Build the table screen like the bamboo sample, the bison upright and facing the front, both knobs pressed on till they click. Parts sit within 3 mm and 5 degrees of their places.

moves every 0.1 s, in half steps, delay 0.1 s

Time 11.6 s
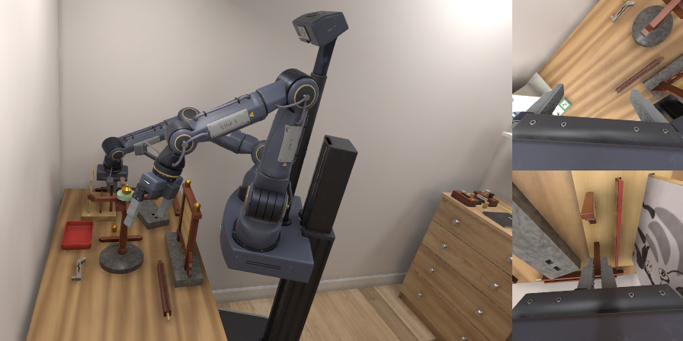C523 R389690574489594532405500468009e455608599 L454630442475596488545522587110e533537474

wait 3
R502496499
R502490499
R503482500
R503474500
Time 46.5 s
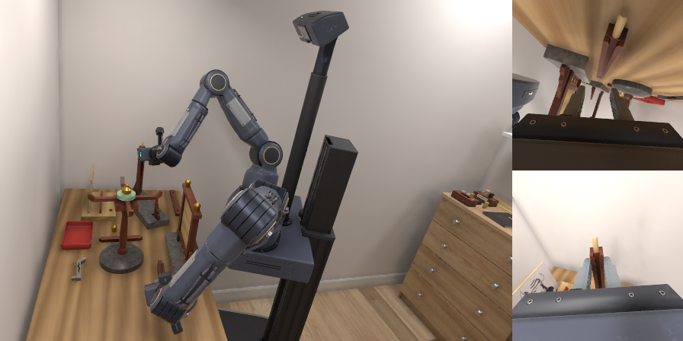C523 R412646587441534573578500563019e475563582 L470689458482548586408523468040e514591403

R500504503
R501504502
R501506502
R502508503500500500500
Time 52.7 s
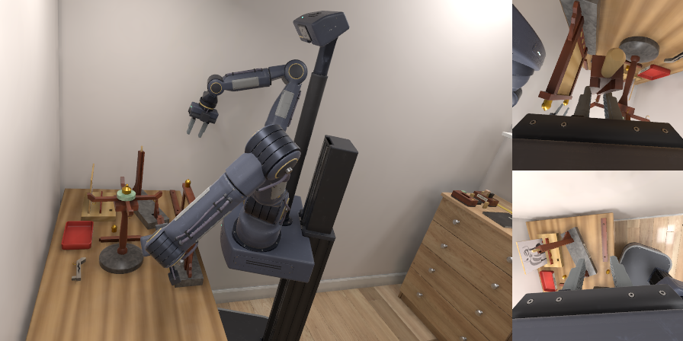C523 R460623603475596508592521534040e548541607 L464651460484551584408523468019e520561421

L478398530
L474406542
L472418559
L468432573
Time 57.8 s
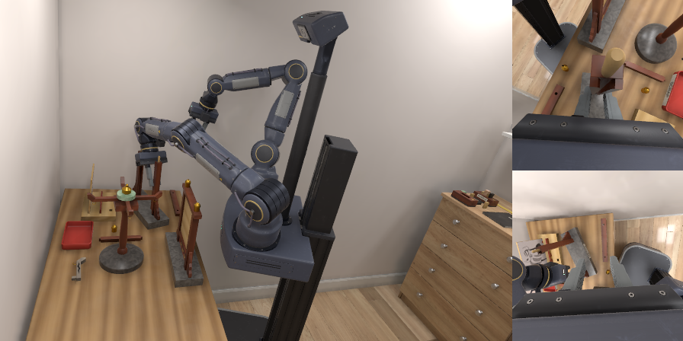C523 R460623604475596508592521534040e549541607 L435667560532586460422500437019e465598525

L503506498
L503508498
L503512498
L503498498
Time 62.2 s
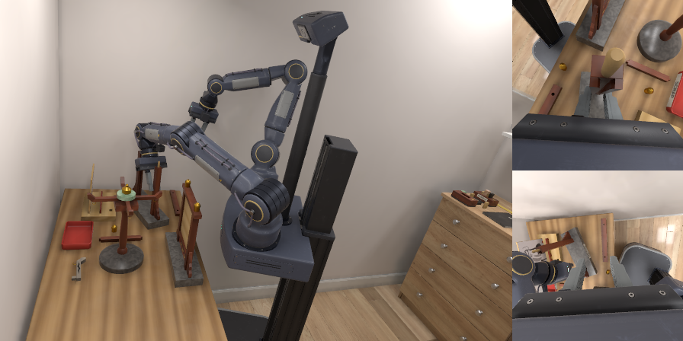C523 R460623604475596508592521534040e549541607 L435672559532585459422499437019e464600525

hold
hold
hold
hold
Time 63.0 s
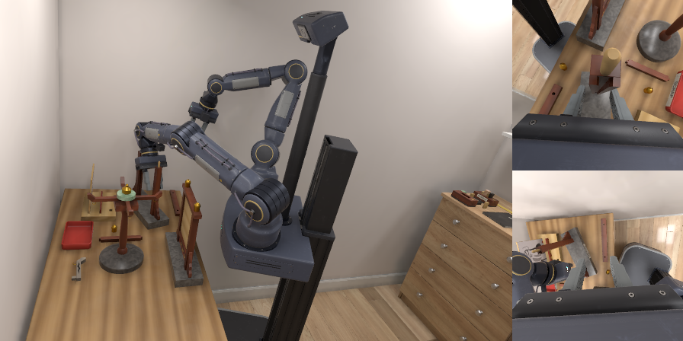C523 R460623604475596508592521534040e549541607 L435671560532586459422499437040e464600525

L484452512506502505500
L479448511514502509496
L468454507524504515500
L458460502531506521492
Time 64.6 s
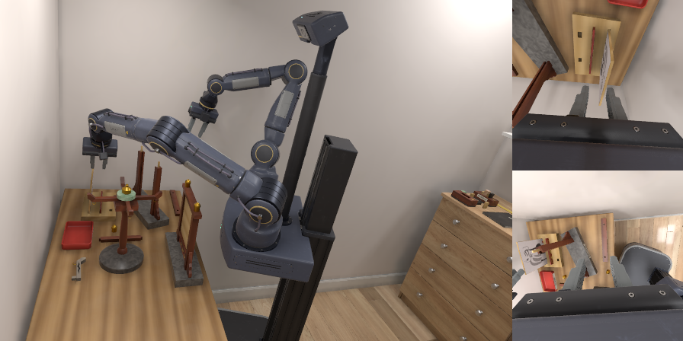C523 R460623604475596508592521534040e549541607 L380656554481590539407497464025e455588487

L486506498511504504500
hold
L502498499
hold
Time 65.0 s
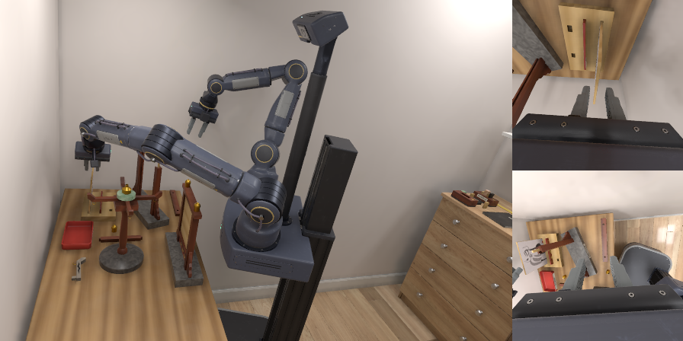C523 R460623604475596508592521534040e549541607 L377658553480587546406496466025e453593483

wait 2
L502504499500502500500
L501510502
L501522502
L501530504501502502500
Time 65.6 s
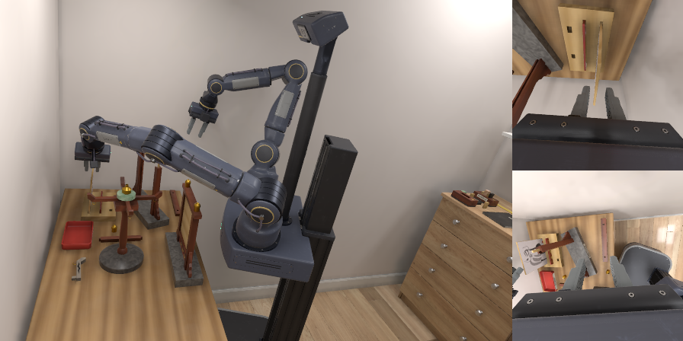C523 R460623604475596508592521534040e549541607 L377659553480587546406496467025e453594483

L501538504
L501538504
L500534503
L501526502
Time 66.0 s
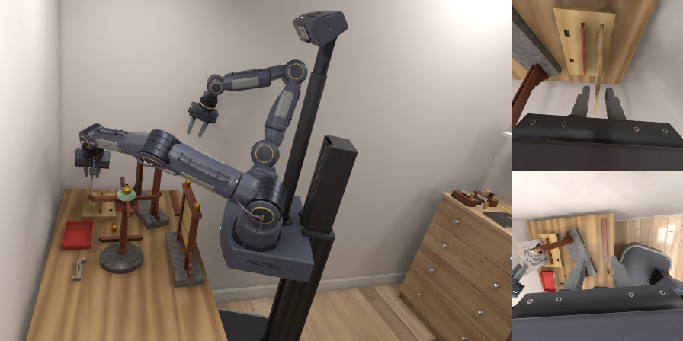C523 R460623604475596508592521534040e549541607 L376666554480586546405496468025e451598484

L501514502
L503508500
hold
hold
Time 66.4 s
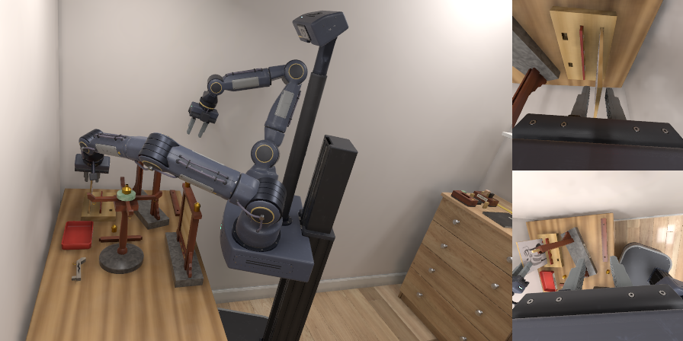C523 R460623604475596508592521534040e549541607 L376670555480586546405496468025e451600485

L502498499500500500475
hold
L502498499
hold
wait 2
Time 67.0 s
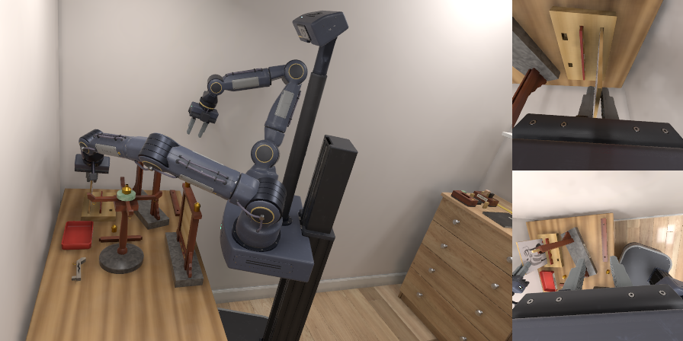C523 R460623604475596508592521534040e549541607 L376671555481586546405496468005e451600485

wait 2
R494504492 L502492499
R483510485499500498496 L503486498
R467518473 L503476498
R451528462497500500493 L504466495
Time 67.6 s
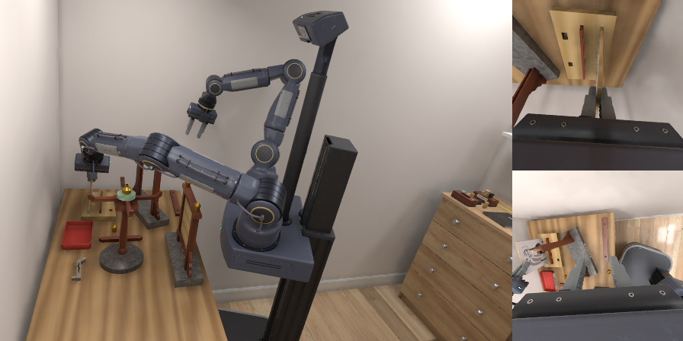C523 R458624602475597508592521534040e546541607 L376669555480586546405496468005e451600485

R434534453497498502500 L507452487496498501500e509472488
R422538444495498504496 L514440472491494504500
R416538443494500505500 L520428457484492509500
R416538443493500508497 L526420445480492510500
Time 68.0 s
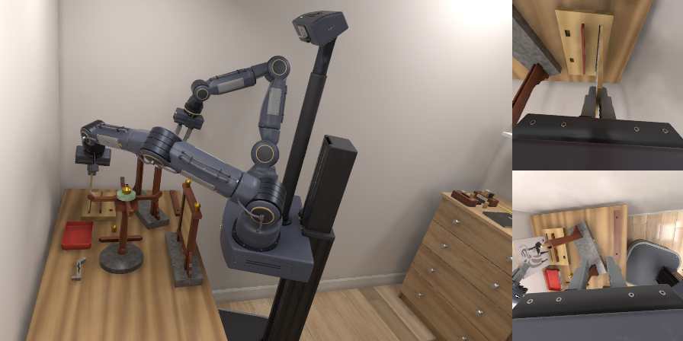C523 R445631594475597505591522534029e528542610 L377661552478588543406494466005e453593482

R414538447495498506500 L530412437479492509500
R417538450495498504500 L531416436480490507500
R415542452497500500500 L531414436482492506500
R420546455498500497500 L533414437484494505500
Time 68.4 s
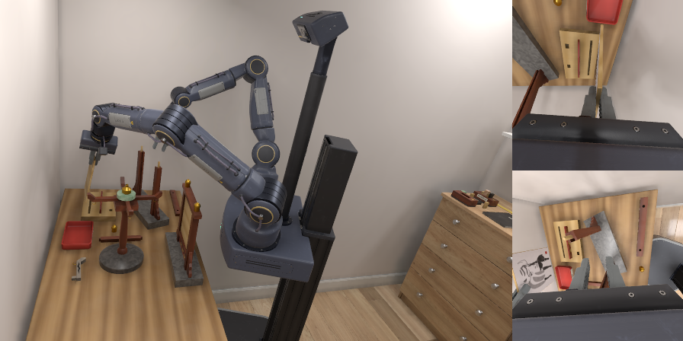C523 R427639583472596501591526534026e507547610 L383644540470591529409482462005e462574477

R422552457499500488500 L533414434485494504500
R424554463500500480497 L534414436487496503500
R429560466501500474500 L533414437490496500500
R433564468500500470500 L534414436494498499500
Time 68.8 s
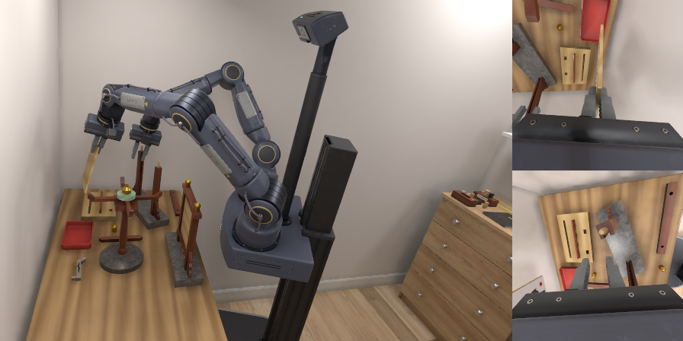C523 R410650574481598500592518534026e485558604 L389626527466592518412475460005e473561472

R437570473501500472500 L537416436
R438572475501500479500 L537418436500502497500
R439580479500502487500 L539418435504502495500
R438582482 L540418434506504495500
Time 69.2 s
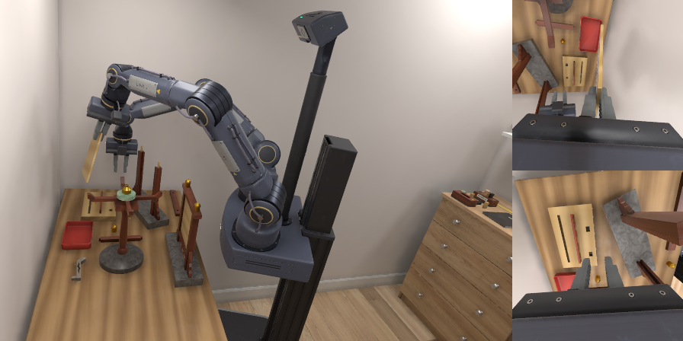C523 R396665568501600501594499534023e464579595 L396609514467593515412475460005e483554464

R446576486 L540422434511506494500
R456568488501500502500 L543424432515506493500
R468548494 L545434430521508491500
R480530497 L546440429524510492500
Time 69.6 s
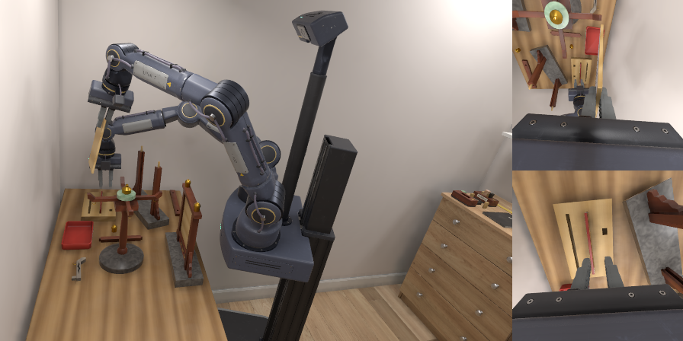C523 R384682564504600501594496533023e454602584 L405592499472593525409483462005e495549454

L546454432527510492500
R500502500 L541468441525510493500
L532480456519508495500
L521490471512506496500
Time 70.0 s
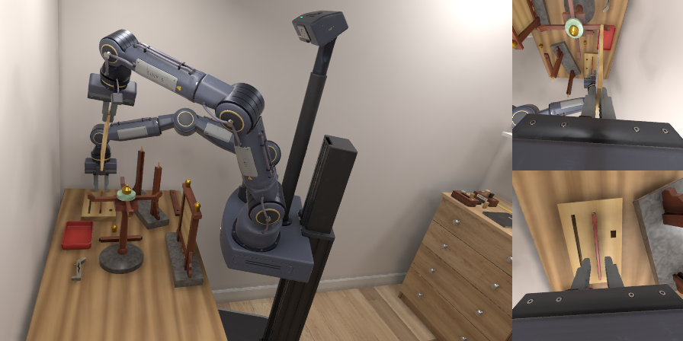C523 R382685564503600502594496533023e453605583 L414583485479588543406494467005e503549447

hold
L504498499502500499500
hold
L503498500
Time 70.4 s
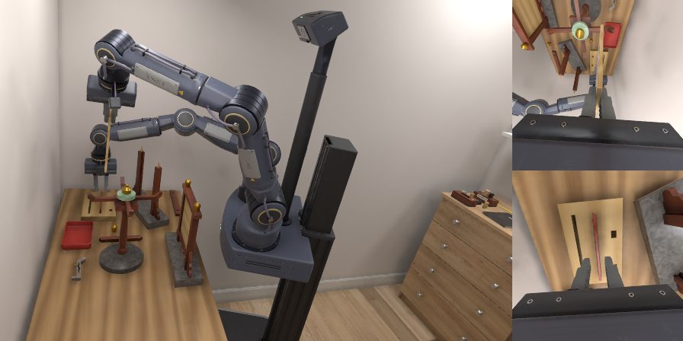C523 R382685564503600502594496533023e453605583 L415583483481586547405497468005e503549446

hold
hold
L502500503
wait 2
L504498502
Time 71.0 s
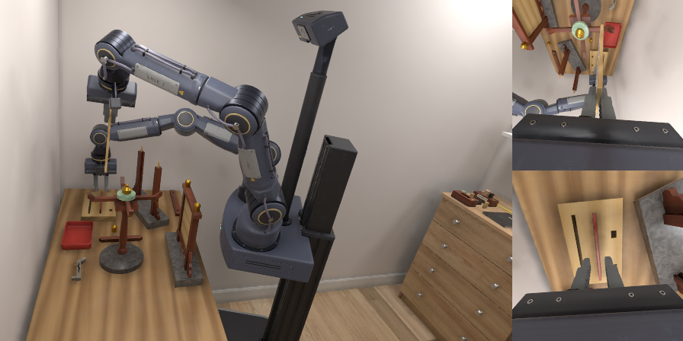C523 R382685564503600501594497533023e453605583 L415583483481586547405496468005e503549446

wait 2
R501502502
R502510503500500503500
R504522502
R504530502498502504500
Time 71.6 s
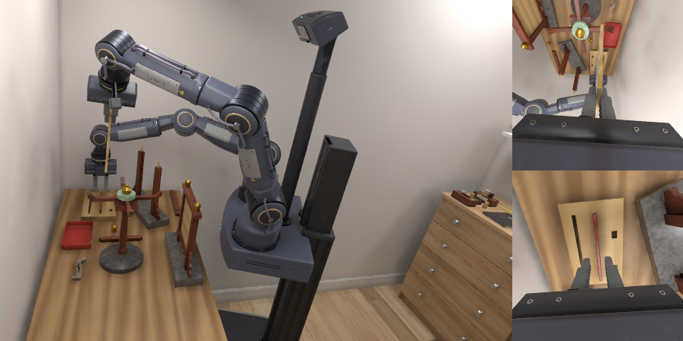C523 R382686564503600501594497533023e453605583 L416583483481586547405496468005e503549446

R504536502
R502538503
R502534503
R501526502
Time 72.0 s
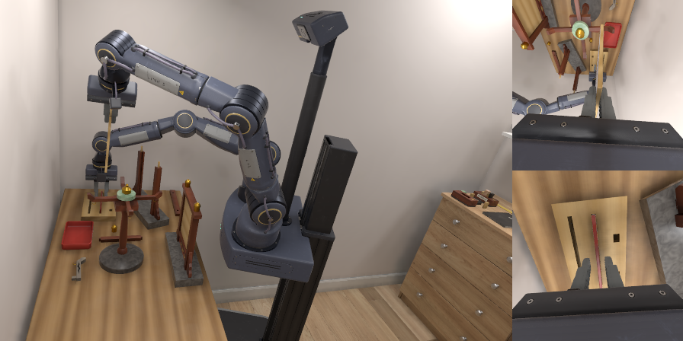C523 R382693564501600501595499532023e453608584 L416583483481586547405496468005e503549446

R503516500
R503508500
hold
hold
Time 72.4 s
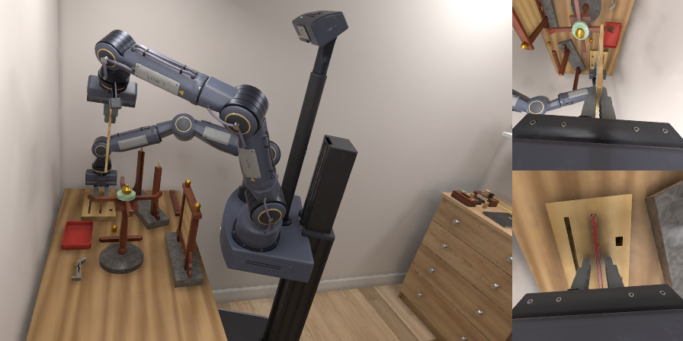C523 R382697564501600501595499532023e452611584 L416583483481586547405496468005e503549446

R503498500500500500477
hold
hold
hold
hold
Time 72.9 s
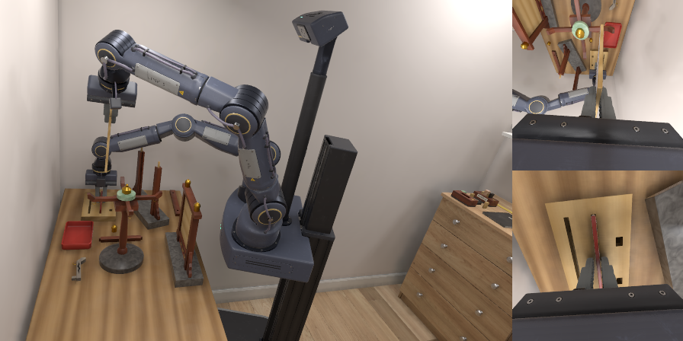C523 R382697564501600501595499532006e452611584 L416583483481586547405496468005e503549446

hold
R501498502
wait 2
R501494502
R503488500
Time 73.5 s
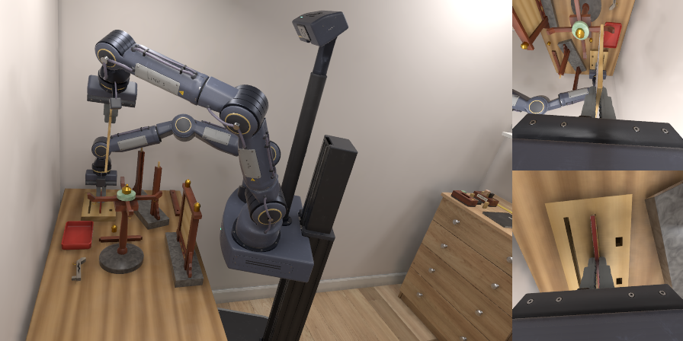C523 R382697564501600501595499532005e452611584 L416583483481586547405496468005e503549446

R503476500
R503466500500500503500
R507452502499498506500
R512440503499496511500
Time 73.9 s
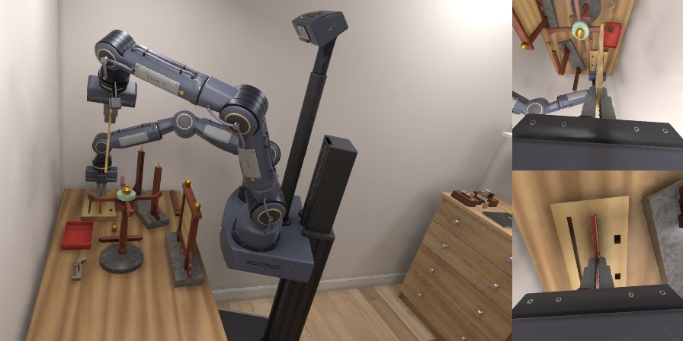C523 R382692564500600501595500533005e453608584 L415583483481586547405497468005e503549446

R522426506499492518500
R532414508498490524500
R537406509498488524500
R541402511500488523500
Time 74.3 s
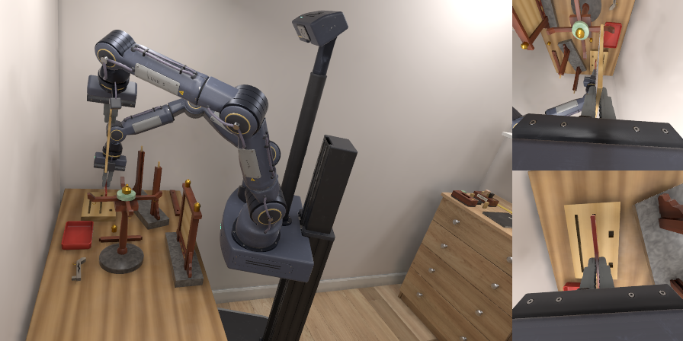C523 R388674566484599499591516539005e463582594 L416583483481586547405497468005e503549446

R546402510501486517500
R549400511501486512500
R550402509502486503500
R553402510504486499500
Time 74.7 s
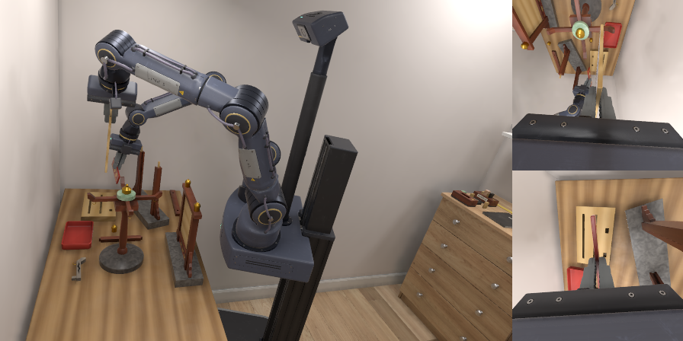C523 R396657567475597498585523546005e473568599 L416583483481586547405497468005e503549446

R556406510504486492500
R561406514505486486500
R568414516504486482500
R574422514503486478500
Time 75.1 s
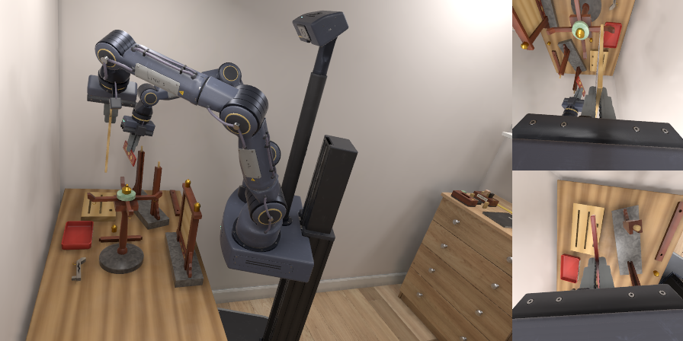C523 R409635570482598499581515556005e488556604 L416583483481586547405496468005e503549446

R572446515503488475500
R568468513503490478500
R551498511502492483500
R533514507501494489500
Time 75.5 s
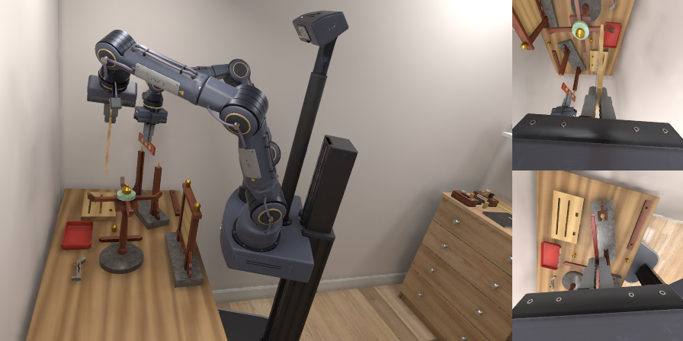C523 R422628573496600500578503563005e494552606 L416583483481586547405496468005e503549446

R518520504
R506516501500500497500
R503508500
hold
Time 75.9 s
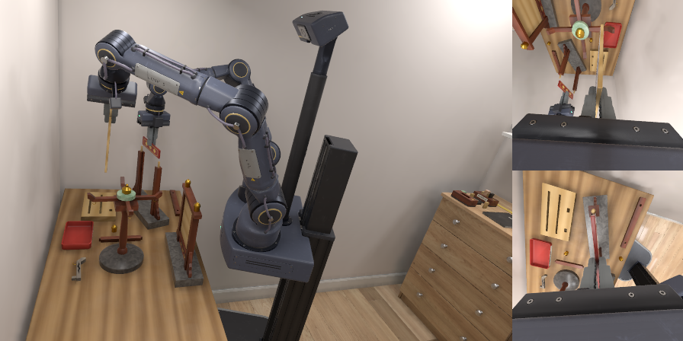C523 R424631573500600500577500563005e493553606 L416583483481586547405496468005e503549446

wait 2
R501500502
R501502502
R501504502
R501506502
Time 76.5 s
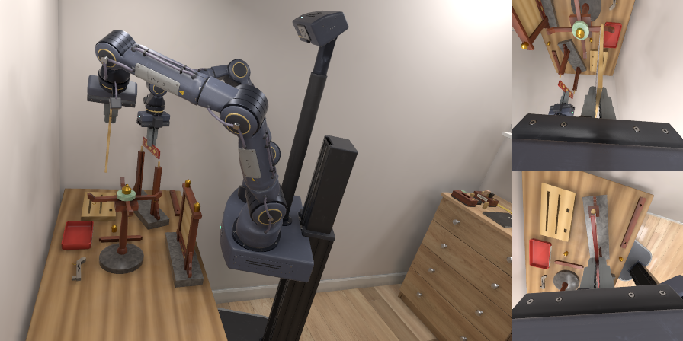C523 R424632573500600500577500563005e493553606 L416583483481586547405496468005e503549446

R501506502
R501506502
R503506500
R503506500
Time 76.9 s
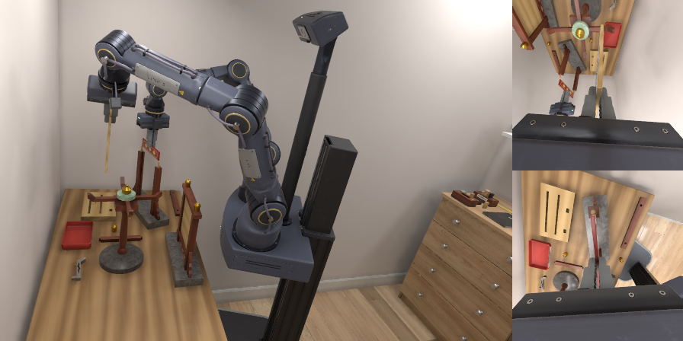C523 R424633574500600500577500563005e492553606 L416583483481586547405496468005e503549446

R503506500
R503508500
R503510500
R503510500
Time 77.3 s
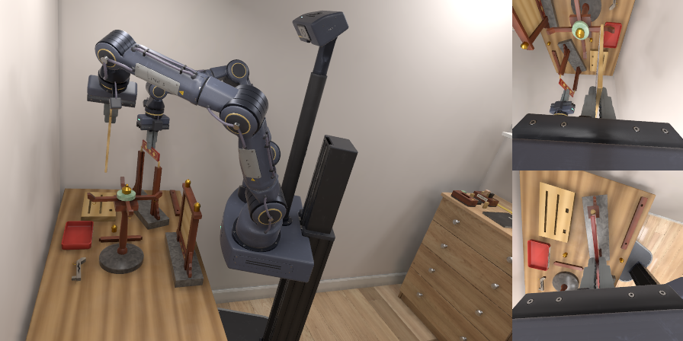C523 R424635574500600500577500563005e492554606 L416583483481586547405496468005e503549446

R501508502
R501508502
R503510500
R503510500
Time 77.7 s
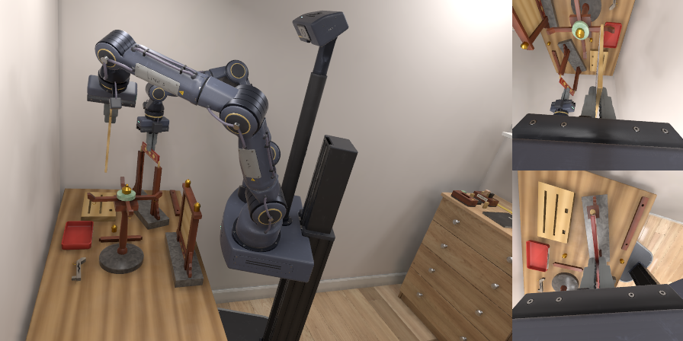C523 R424637574500600500577500563005e491554606 L416583483481586547405496468005e503549446

R503510500
R502510499
R502510499
R503508500
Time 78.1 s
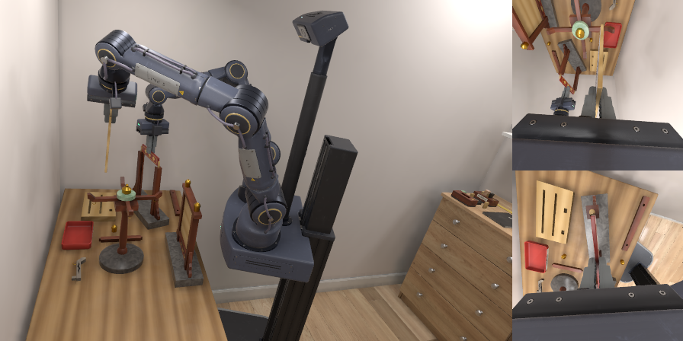C523 R424640574500600500577500563005e490555606 L416583483481586547405496468005e503549446

R503508500
R503506500
R501504502
hold
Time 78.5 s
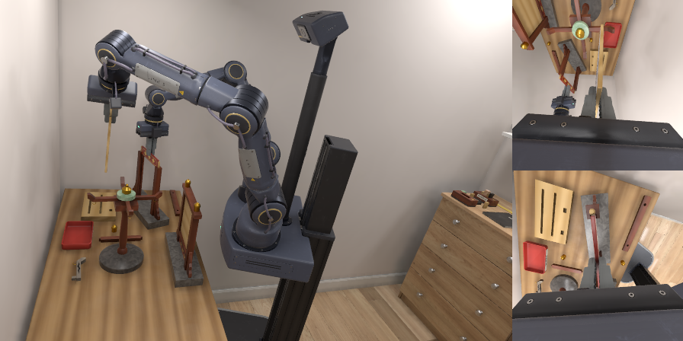C523 R424642573500600500577500563005e490555606 L416583483481586547405496468005e503549446

hold
hold
R503504500498500501508
R503510500
R503520500
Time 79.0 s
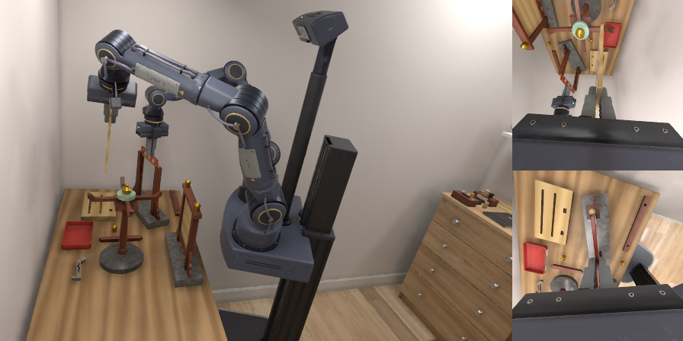C523 R424642574499600500577500563005e490555607 L416583483481586547405496468005e503549446

R503530500
R503542500
R503548500
R501550502
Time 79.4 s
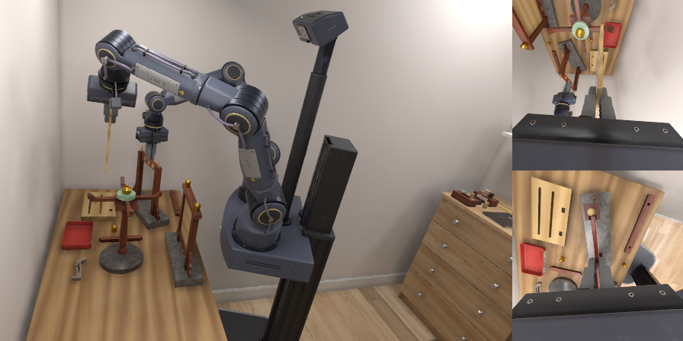C523 R424648574499600500577501564005e488557607 L416583483481586547405496468005e503549446

R501548502e476522505
R503548500497500502500
R503548500495500506500
R503548500493500508500
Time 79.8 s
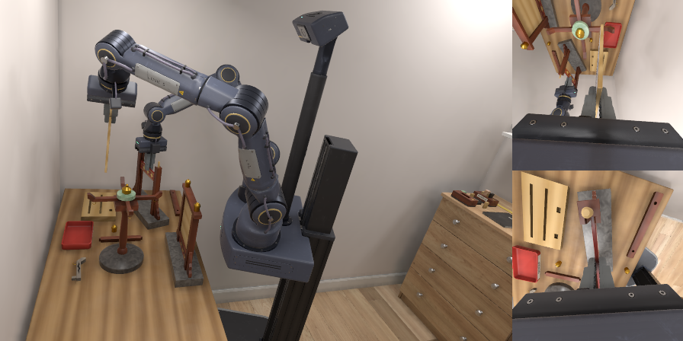C523 R424659574499600499577501564005e484561608 L416583483481586547405496468005e503549446

R502548499491500512500
R502548499491500512500
R502548499490500513508
R500548500493500510500
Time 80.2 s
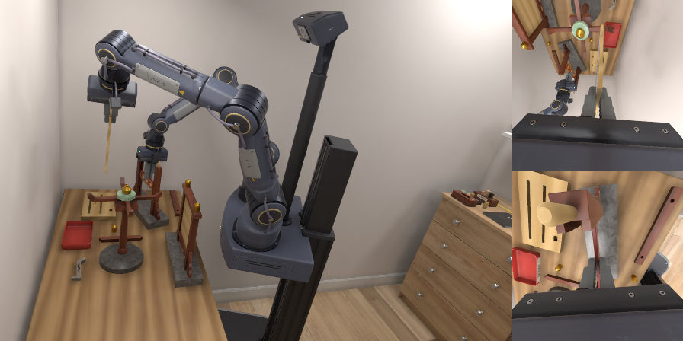C523 R424670573491599493577511563006e481564610 L416583483481586547405496468005e503549446

R501550502493502508500
R501550502
R501550502
R500548500
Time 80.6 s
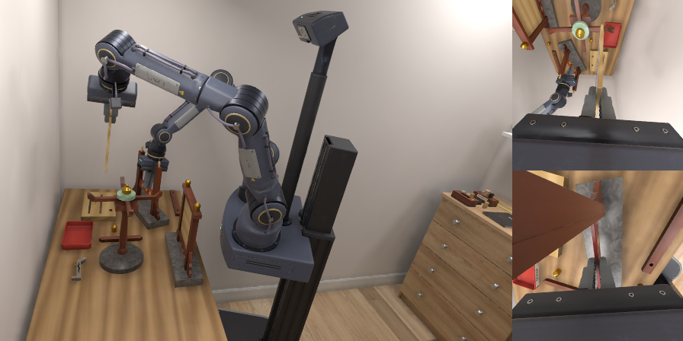C523 R424681574488599489577516562007e477569611 L416583483481586547405496468005e503549446

R502544499
R502536499
R502528499
R502518499
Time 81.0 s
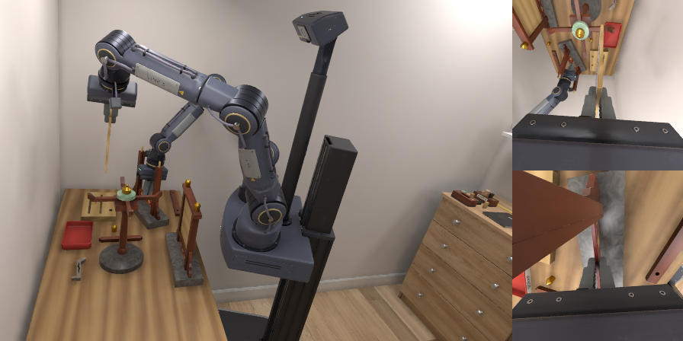C523 R424690574487599489577517562006e473573609 L416583483481586547405496468005e503549446

R500512500
R500508500
hold
R503502500
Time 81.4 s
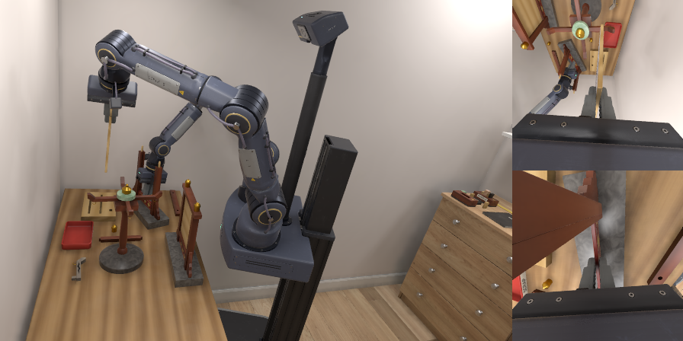C523 R424692573487599490577516562006e472574609 L416583483481586547405496468005e503549446

hold
hold
R503498500
hold
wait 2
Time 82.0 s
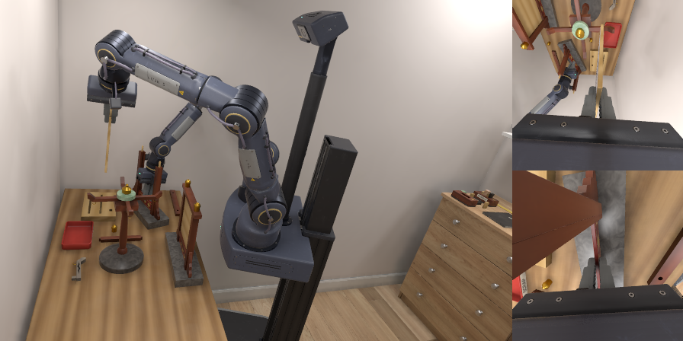C523 R424692574487599490577517562006e472574609 L415583483481586547405496468005e503549446

R500498500500500500518
hold
hold
hold
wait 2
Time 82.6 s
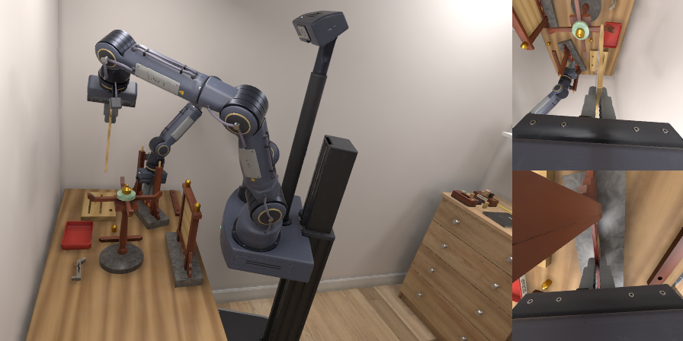C523 R424692574488599490577516562006e472574609 L416583483481586547405496468005e503549446

hold
R503500500
R504498502
R504494502
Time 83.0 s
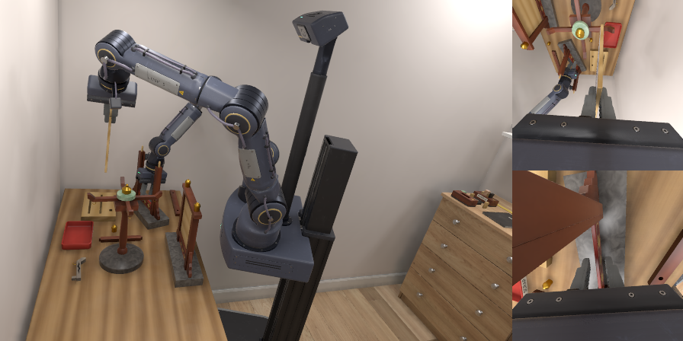C523 R424692573487599490577516562024e472574609 L416583483481586547405496468005e503549446

R507480502
R508460504
R510436507
R510416507
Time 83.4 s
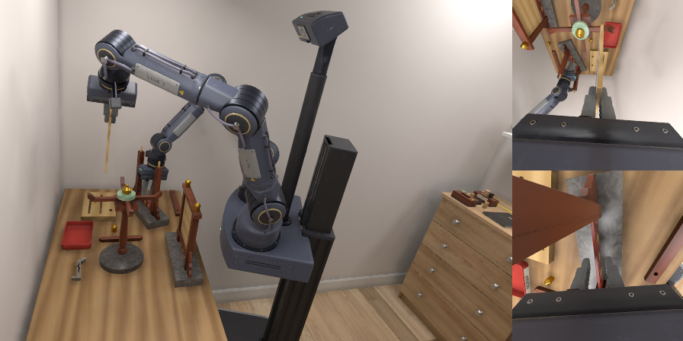C523 R425685574487599490577517562024e477569611 L416583483481586547405496468005e503549446

R509404506500504503500
R502402496498514504500
R493402485498524507500
R482404473496536508500
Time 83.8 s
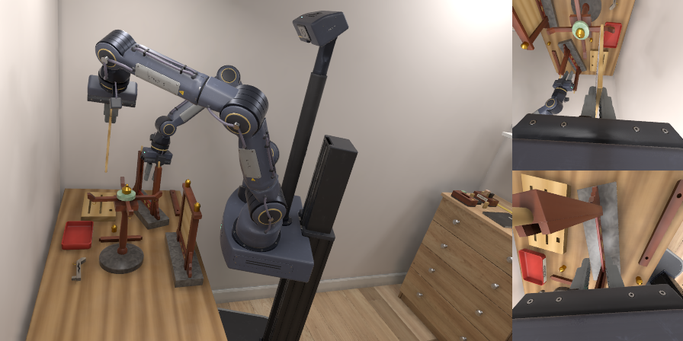C523 R425667574484598490580519557024e485561612 L416583483481586547405496468005e503549446

R475410464494544509503
R472410456493548510500
R474418452492548509506
R475420441488550507500
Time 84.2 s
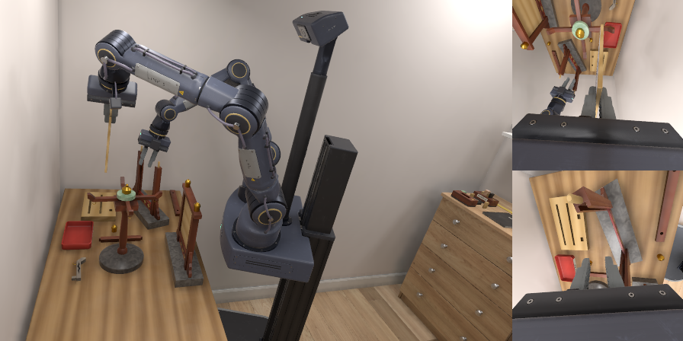C523 R419646565473596492593528525024e494551604 L416583483481586547405496468005e503549446

R482440433485548504510
R490466427483548501500
R501500426482548499513
R512536430480548497500
